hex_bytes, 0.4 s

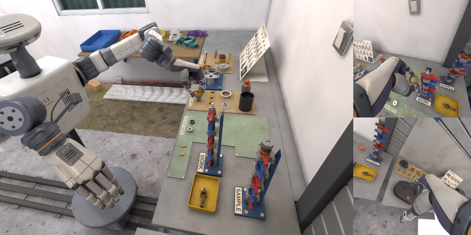R -222 429 258, 0 100 0, 88 0 -48, 96, tips 15 -12 123, 21 106 124, 4 106 125, -13 107 122, -28 104 102. L 39 442 625, 26 87 -43, -89 4 -45, 15, tips 16 -25 124, 15 -66 125, 6 -44 66, -10 -41 59, -21 -41 53. Camera 833, -6 67 74, 100 9 0

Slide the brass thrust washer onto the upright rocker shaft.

800801800800800800000800800800800800800800800800800800800800800800A0C7219B1800800800FFF8157BF7F78038327F68017F47E77FF7F37E67FC7F37E7
